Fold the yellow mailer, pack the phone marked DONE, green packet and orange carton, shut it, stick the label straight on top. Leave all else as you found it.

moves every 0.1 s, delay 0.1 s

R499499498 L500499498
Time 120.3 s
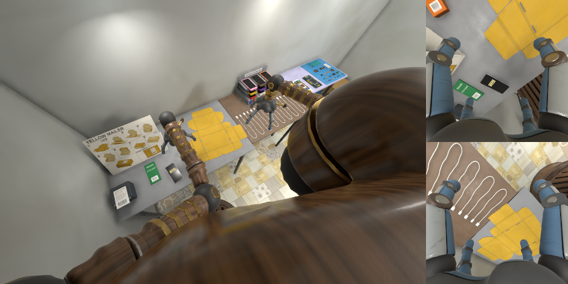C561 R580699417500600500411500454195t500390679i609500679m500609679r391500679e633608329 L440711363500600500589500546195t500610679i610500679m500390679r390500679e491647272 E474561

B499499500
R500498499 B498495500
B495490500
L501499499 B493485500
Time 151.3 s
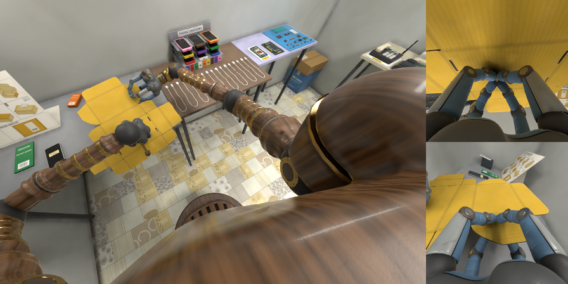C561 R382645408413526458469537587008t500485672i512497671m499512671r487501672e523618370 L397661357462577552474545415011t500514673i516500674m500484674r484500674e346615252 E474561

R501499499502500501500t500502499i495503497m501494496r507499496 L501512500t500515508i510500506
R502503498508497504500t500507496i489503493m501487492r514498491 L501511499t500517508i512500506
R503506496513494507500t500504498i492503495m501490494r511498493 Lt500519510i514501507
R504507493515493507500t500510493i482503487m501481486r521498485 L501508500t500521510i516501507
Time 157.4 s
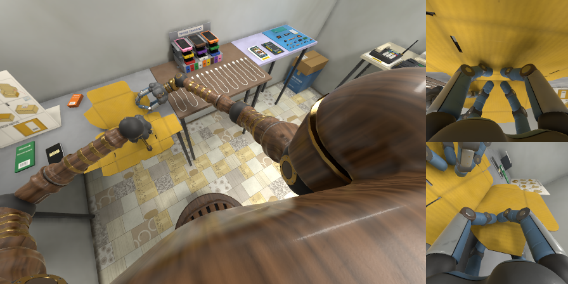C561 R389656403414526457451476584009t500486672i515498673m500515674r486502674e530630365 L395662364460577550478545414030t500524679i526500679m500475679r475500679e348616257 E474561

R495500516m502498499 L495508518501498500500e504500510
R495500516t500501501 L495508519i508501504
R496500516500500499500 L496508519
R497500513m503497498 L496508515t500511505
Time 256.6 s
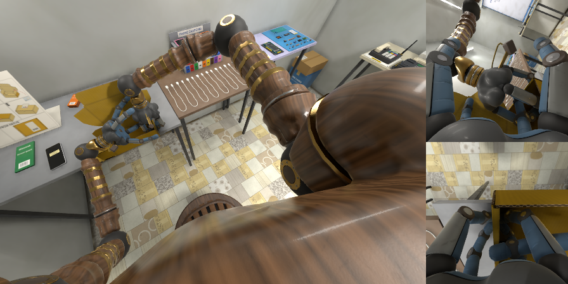C561 R414666371498600503403498526014t500481674i514502672m502515673r484497673e511559383 L413632359581481555558542430195t500610679i610500679m500390679r417494689e404669231 E474561

Lr436527464
Lr438528465
Lr439529465
Lr440530466
Rt499507496i496496498m498490494r510503494 L504509503r441531467
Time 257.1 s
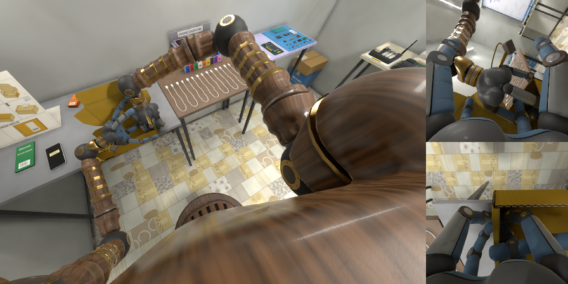C561 R414666371498600503403498526014t500481674i515502672m502515673r484497673e511559383 L413632359581481556558542430195t500610679i610500679m500390679r419494689e404669231 E474561

R501502499t499515490i483496490m498479485r521503485 L504496502r440531470
R501501499t499519487i478497485m498474480r526504480 L504486501r439528471e487495500
R501499499i478497486m498475481r525504481 L503480499r442525471
R502498498t499518488m498476482r524504482 L497482492r447520471
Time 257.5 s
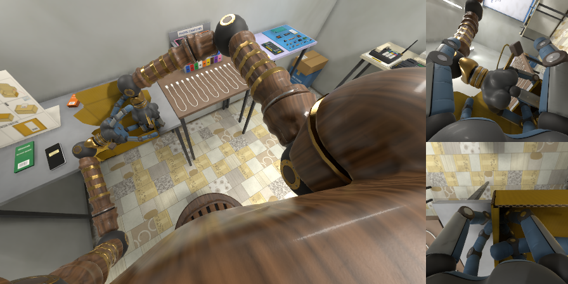C561 R414666370498600502403498526011t500483673i514502672m502513672r486496671e512559382 L414627360581481556558540429195t500610679i610500679m500390679r405506680e402668231 E474561

R504498495t499517489e501496500 L486490481r456516472
R505498493501499500500e501495500 L476496473494500500500r463510475
R506498491t499516489r523505483e500497500 L472497471495499501500r494495497
R505499492500499500500t500510493i487497492m499484489r515503490 L475497474496498503500t500494500i496500500m500505500r531481520
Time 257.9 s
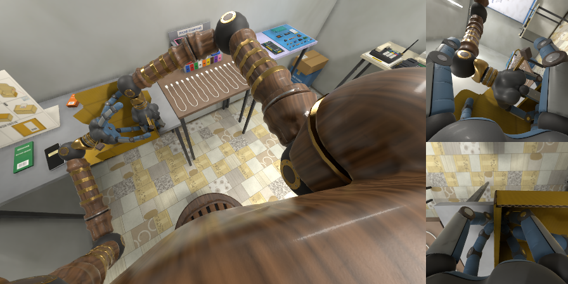C561 R415666368498600503403498525010t500484673i513503672m502513672r487496671e513557382 L408622353581483556558537427195t500610679i610500679m500390679r357523656e401668227 E474561

R503499496t500502499i498499499m500497499r503501499 L479498479496498505500t500488500i490500500m500511500r544479524
Rt500499500i501500500m500501500r499500500 L483499483496497507500i489500500m500512500r537483516
R501499500t500498500i501500500m500502500r499501500 L485500485495497508500i489500500m500511500r524492506
R501499499t500498500i502500500r498501500 L487500487495496509500t500496500i490500500m500511500r516497502
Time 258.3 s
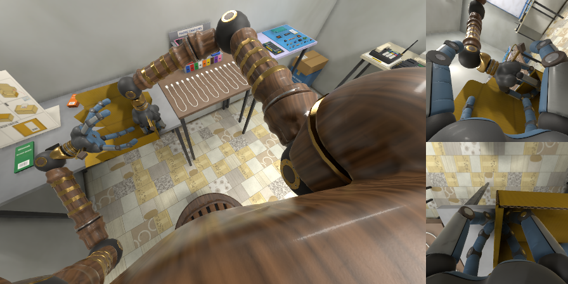C561 R416666367498600503403498524013t500482674i515503672m503515673r486495672e513557382 L399622343579492560559537428180t500600679i601500679m500400679r393503677e400668223 E474561

R502498499t500498500i502499500m500502500r498501500 L488500488495496510500i490500499m500511500r513499500e486495490
Rt500498500i503499500m500502500r497501500 L488500487495496510500t500497500i490500500m500511500r512500500
R501498500 L488501487495496510500t500495500i489500500m500511500r512500500
R501493500 L488501488495496509500t500492500i488500500m500512500r513500500
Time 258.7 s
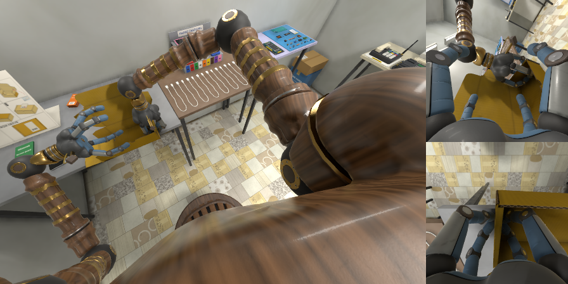C561 R417665367498600503403498524018t500480674i517503673m503517673r483495672e514556382 L392622338575508565558539429163t500595679i588500679m500413679r412500679e395666219 E474561

R501480499 L488500488495496509500t500490500i489500500m500512500r513500500
R501469499t500501500e502482499 L489500488495496509500t500490500i489500500m500512500r512500500
R501465500 L489500488495496510500t500490500i488500500m500512500r512500500
R499467498t500495502i507499502m499507502r494501502 L488500488495496510500t500490500i488500500m500512500r512500500
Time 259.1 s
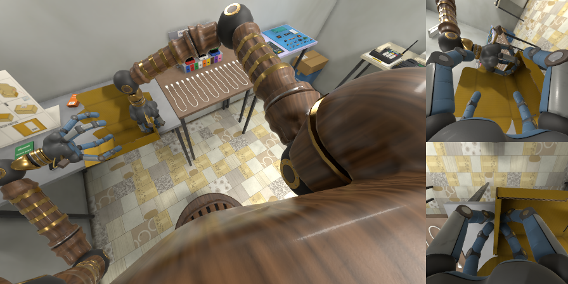C561 R417657367498600503403498524019t500479674i518502672m503518673r482496672e515551382 L386623333569523569557541429139t500585679i576500679m500426679r426500679e392664215 E474561

R496474494t500490503i511499504m498512504r489502504 L488500488495496509500t500490500i488500500m500512500r512500500
R491481490499500499500t500489504i513498505m498513505r487503505e488492495 L488500488495496509500t500490500i488500500m500512500r512500500
R485489485t500491503i510499504m499510504r489503505e482498494 L488501488495496510500t500489500i488500500m500512500r512500500
R480496481498500499500t500495502i507499503m499507503e476504493 L488502487495497510500t500488500i488500500m500512500r512500500e487491489
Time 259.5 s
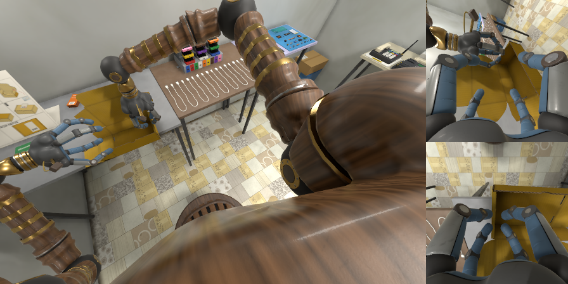C561 R414645364499600502403498524037t500471676i527501676m501527676r473498675e514545381 L380624327560538571556544429113t500572679i562500679m500440679r440500679e387661212 E474561

R479502480t500497501r496501502e474507492 L487504485495498509500t500488500i487500500m500513500r512500500e486490489
R481508484499500500500e475510492 L487505484495499509500t500488500i487500500m500513500r512500500
R486517493 L487506484494500510500t500488500i487500500m500513500r512500500
R491525502m500501500 L488508483494501510500t500488500i487500500m500513500r512500500
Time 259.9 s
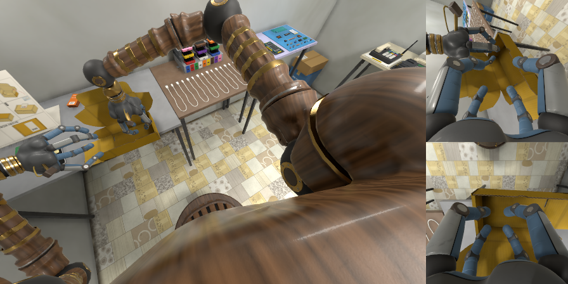C561 R405646357500600500403500524048t500466678i534501679m500534679r466500678e504547378 L373626321550551569552546428084t500558679i547500679m500455679r454500679e382658207 E474561

R496531506 L488509483494502509500t500488500i487500500m500513500r512500500
R498531505e491520498 L489510482494503509500t500488500i487500500m500513500r512500500
R499527502 L491511482495504509500t500487500i487500500m500513500r512500500
R501520501 L494512483496505508500t500487500i486500499m500514499r513500500
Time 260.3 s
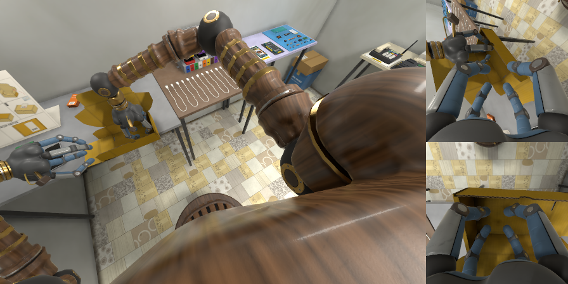C561 R402659358500600500403500524049t500466678i534500679m500534679r466500679e499556377 L367631313544564563543546423054t500543679i532500680m500469680r468500679e378654202 E474561

R502512500 L497514485496506507500t500487500i487500499m500507499r513500500
R501507500500500500500 L500515486497507507500t500487499i493500499m500507499r506500499e496496491
R501506500 L503516487498509506500t500487500i495500500r506500500e494493485
R502508499r499501501 L505516488498510505500t500494499i497500499m500503499r504500498e494492484
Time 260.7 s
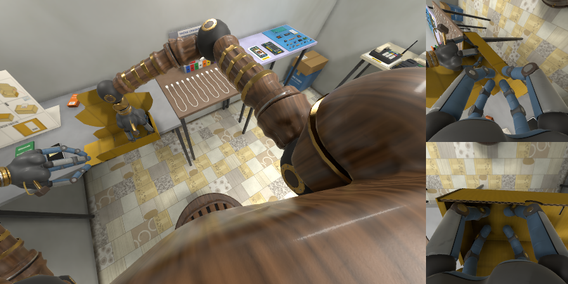C561 R401664358500600500403500524049t500466678i534500678m500534678r466499678e499560377 L365638306542572555530546417026t500527679i518500679m500481679r481500679e378653199 E474561

R502511499t500499501i501500501 L506517489498510505500t500492495i484500492m500515492r517500492e499496490
R502512500m500501501 L505515491499508504500t500497500i499500500m500501500r501500500e502500495
Rr498501501 L503508496t500496498i494500497m500506497r506500497
Lt500489495i485499490m500515490r515499490
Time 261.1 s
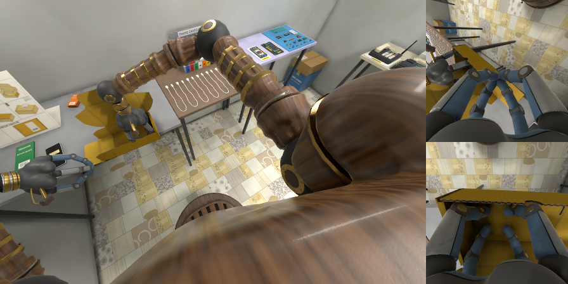C561 R401665359500600500403500524049t500466678i534500678m500534678r466499678e498560377 L367646302544576548515547413009t500517676i510501676m500488676r490501676e378652194 E474561

L501499500499501500500t500500502i504499502m500497502r496499502
Ri502500501r498502501 Lt500502501i501499501m500499501r499499501
Lt500502501
R498509497m499502502r497502502 Lt500500501i504500502m500498502r496499502
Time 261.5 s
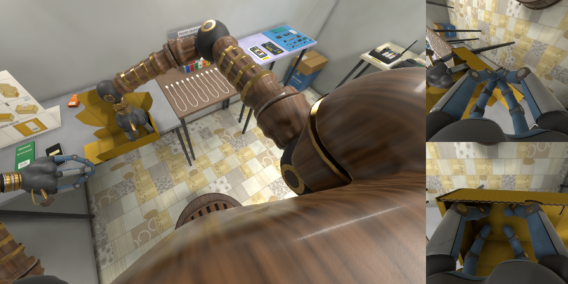C561 R401665359500600500403500524049t500465678i534500678m500534678r466499678e498560377 L367646301544576547513546412010t500516678i512500677m500486678r488501677e377652194 E474561

R487502491500502501500
R479497484500503501500i502501502e478501489 Lm500498501
R481496482t500500501i501500501e479499489
R489497484t500501500i499500500m501502501e487502493
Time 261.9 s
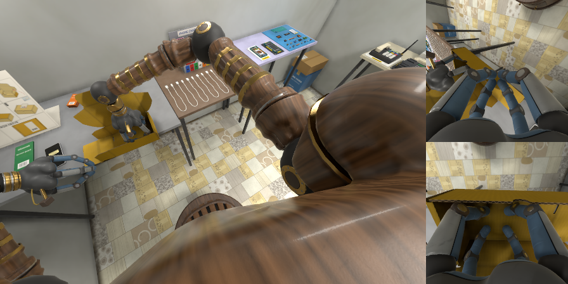C561 R396664355501600500404501527050t500465679i536500679m499535679r464500680e493560374 L367646301544576547514546412012t500516679i515500679m500484679r485500679e377652193 E474561

R499498488500498501500i499500499m501500499r501500499e494502497
R509499497500497501500i499500499m501499499r502499499e503500502
R518499512e514500508
R521500520e519499510
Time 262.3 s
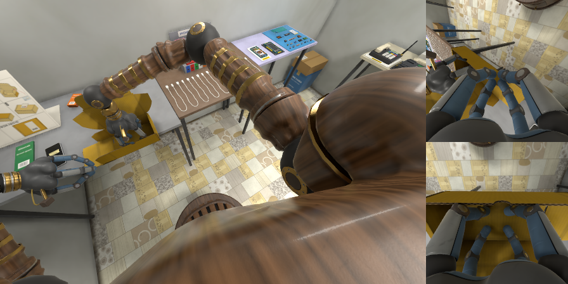C561 R395664351500600500403500525050t500465679i535500679m500535679r464501679e492560373 L368646301544576547514546412012t500516679i516500679m500484679r484500679e378652194 E474561

R517502517
R511504509
R506506503
R503508500t500499500
